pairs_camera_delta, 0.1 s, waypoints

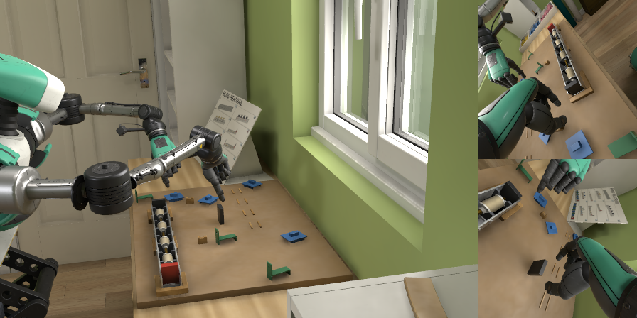R -55 95 1638, 33 88 33, -19 -28 94, 31, tips 15 15 125, 15 79 125, 7 44 74, -10 41 65, -22 39 60. L -223 69 1776, 18 93 31, -32 -25 91, 10, tips 15 -29 125, 16 -65 126, 6 -43 72, -10 -41 63, -22 -40 58. Base. Camera 686, -4 -95 -30

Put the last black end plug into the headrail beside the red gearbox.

R: position x=+0 y=+11 z=+5 rotation rx=+0.3 ry=+0.2 rz=+0.1 grip=-1 thumb thumb_x=+0 thumb_y=+0 thumb_z=+0 index index_x=-1 index_y=+0 index_z=+0 middle middle_x=+0 middle_y=+0 middle_z=+0 little little_x=+0 little_y=+0 little_z=+0 | L: position x=+14 y=-3 z=+60 rotation rx=+0.3 ry=-2.4 rz=-0.7 grip=+1 thumb thumb_x=+0 thumb_y=+0 thumb_z=+0 index index_x=+0 index_y=+0 index_z=+0 middle middle_x=+0 middle_y=+0 middle_z=+1 ring ring_x=+0 ring_y=+0 ring_z=+1 little little_x=+0 little_y=+0 little_z=+2 | base forward=+0 left=+0 turn_left=+0.0
